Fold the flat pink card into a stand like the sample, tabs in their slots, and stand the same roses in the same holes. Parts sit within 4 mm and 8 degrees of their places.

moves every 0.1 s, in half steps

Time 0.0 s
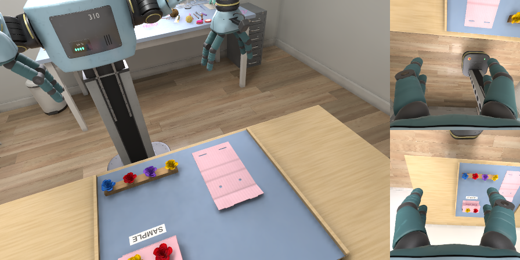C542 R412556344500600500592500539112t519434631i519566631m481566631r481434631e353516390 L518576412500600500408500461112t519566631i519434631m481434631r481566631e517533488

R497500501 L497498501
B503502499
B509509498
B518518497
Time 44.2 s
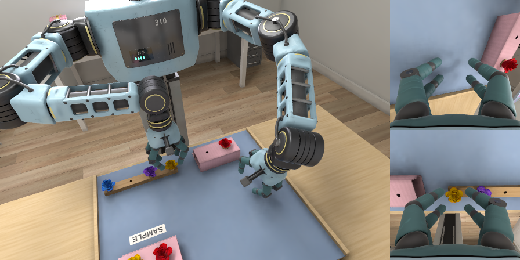C542 R472625361500600500405500468036t519474631i519526631m481527631r481474631e397559352 L530631346478591536452458577047t519531631i519469631m481469631r481531631e549558399

R501504504500502500500t500504500i500496500m500496500r500504500
R501510504t500506499i500491498m500491498r500509498
R501520504t500503500i500497500m500496500r500503500
R499528504t500507498i500490497m500491497r500510497
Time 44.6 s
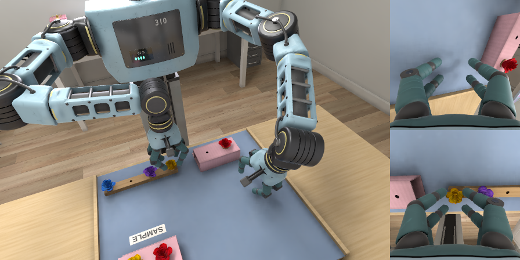C542 R472626361500600500405500468027t519478631i519521631m481521630r481479631e397560352 L530631346478591536452458577047t519531631i519469631m481469631r481531631e549558399

R499532504t500499501i500502501m500501501r500498501
R499532502t500498501
R499526502
R499518502t500499500
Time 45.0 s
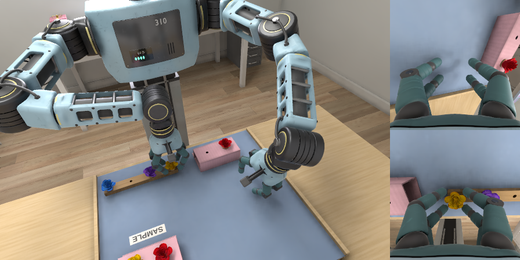C542 R472631361500600500405500468028t519477632i519522631m481521631r481478631e398562352 L530631346478591536452458577047t519531631i519469631m481469631r481531631e549558399

R499510502i500501500r500499500
Rm500501500
R499502502
hold
hold
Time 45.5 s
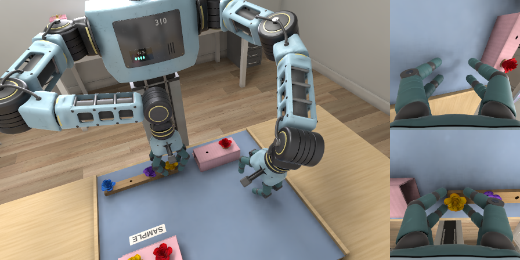C542 R472632361500600500405500468029t519478631i519523631m481522631r481477631e398563352 L530631346478591536452458577047t519531631i519469631m481469631r481531631e549558399

hold
Rt500509500i500492500m500492500r500508500
hold
Ri500493500m500493500r500508500
Ri500496500r500504500
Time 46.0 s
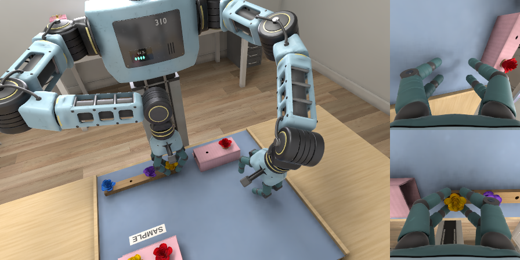C542 R472632361500600500405500468013t519486631i519515631m481515631r481485631e398563352 L530631346478591536452458577047t519531631i519469631m481469631r481531631e549558399

hold
hold
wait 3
R499496502
R499492502
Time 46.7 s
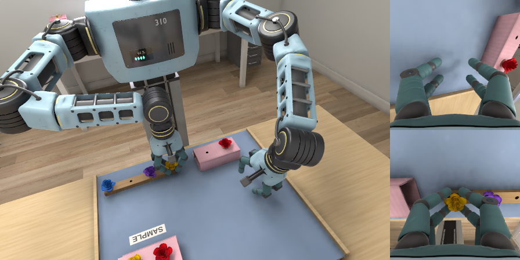C542 R472632361500600500405500468011t519486631i519514631m481514631r481486631e398563352 L530631346478591536452458577047t519531631i519469631m481469631r481531631e549558399

R499488502
R497484501
R497478501
R499472502
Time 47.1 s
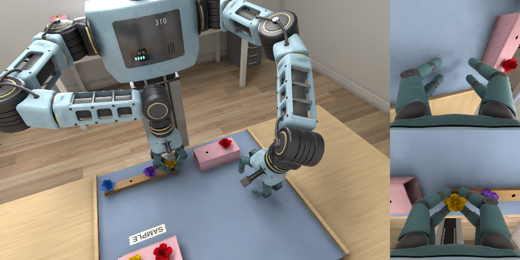C542 R472630361500600500405500468011t519486631i519514631m481514631r481486631e397562352 L530631346478591536452458577047t519531631i519469631m481469631r481531631e549558399

R503458503
R511444506500504500500
R526440509500522500500
R540446512500544500500
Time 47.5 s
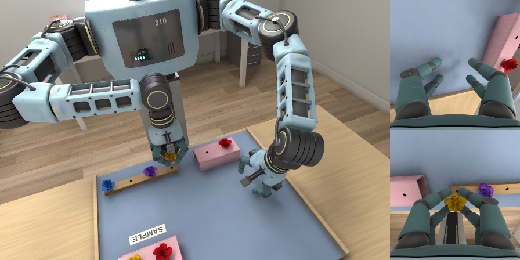C542 R474622362500600500404500473011t519486631i519514631m481514631r481486631e398559352 L530631346478591536452458577047t519531631i519469631m481469631r481531631e549558399

R550462514500570500500
R556478516500588500500
R559490519500598500500
R561496520500602500500e566496505
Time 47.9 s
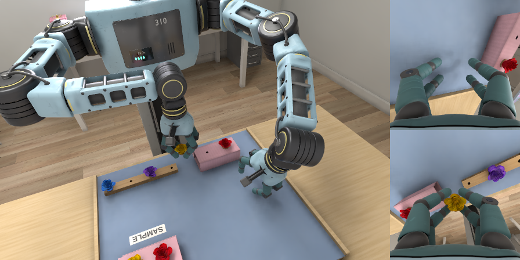C542 R483618364499600500402499518011t519486631i519514631m481514631r481486631e406558351 L530631346478591536452458577047t519531631i519469631m481469631r481531631e549558399

R557502518500602500500e561500507
R555504518498600499500
R559508519498582499500
R563512520498564499500
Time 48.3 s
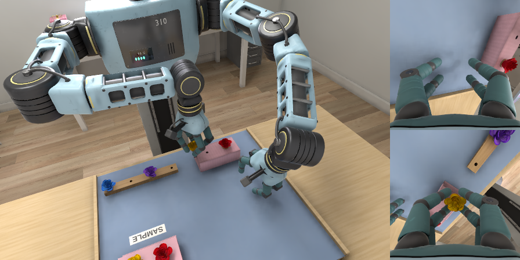C542 R492619366499600500422499563011t519486631i519514631m481514631r481486631e416558353 L530631346478591536452458577047t519531631i519469631m481469631r481531631e549558399

R555514519501542498500
R543514515501528498500
R526508511501516498500
hold
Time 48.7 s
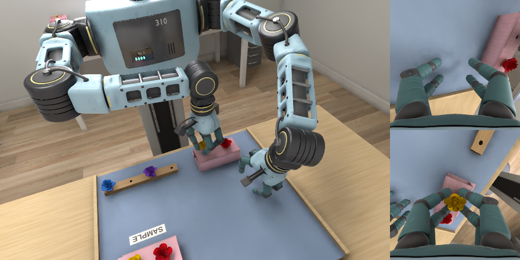C542 R499621369499600501433499574011t519486631i519514631m481514631r481486631e424559355 L530631346478591536452458577047t519531631i519469631m481469631r481531631e549558399

R503500503
R499500502
hold
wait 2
R497498501500474500500
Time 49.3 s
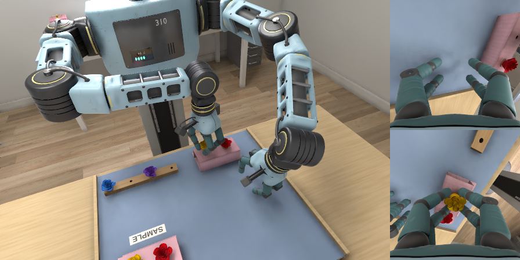C542 R499621369500600501433499575011t519486631i519514631m481514631r481486631e424559355 L530631346478591536452458577047t519531631i519469631m481469631r481531631e549558399

R497500501500446500500
R496500499500410500500
R496500499498386499500
R496500499498372499500
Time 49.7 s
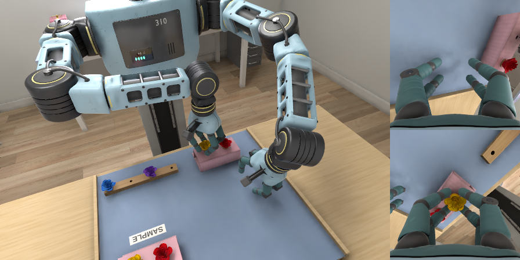C542 R499621368500600500411499545011t519486631i519514631m481514631r481486631e424559355 L530631346478591536452458577047t519531631i519469631m481469631r481531631e549558399

R497500501500370500500
R497500501500388500500
R497500501500414500500
R497500501500446500500
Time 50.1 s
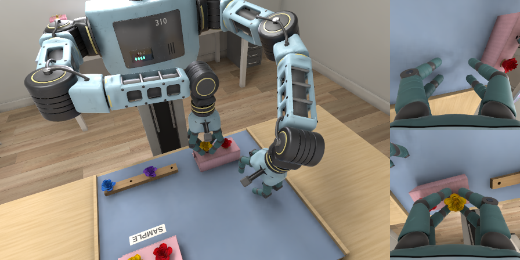C542 R499622368499600500401499485011t519486631i519514631m481514631r481486631e424559355 L530631346478591536452458577047t519531631i519469631m481469631r481531631e549558399

hold
hold
hold
hold
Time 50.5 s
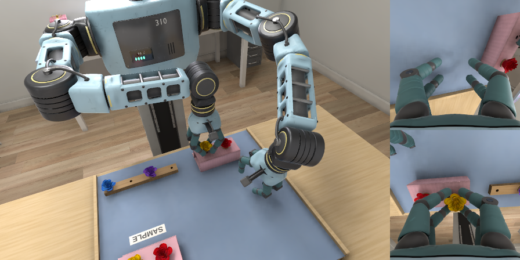C542 R499622368499600500404499473011t519486631i519514631m481514631r481486631e424559355 L530631346478591536452458577047t519531631i519469631m481469631r481531631e549558399

hold
R501500503
R503500503
R505500504
R503502503
R499504502
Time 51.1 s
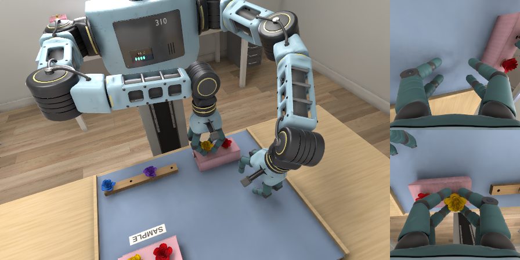C542 R499622369499600500404499473011t519486631i519514631m481514631r481486631e425559355 L530631346478591536452458577047t519531631i519469631m481469631r481531631e549558399

R497506501
R497506501
R497506501
R497508501
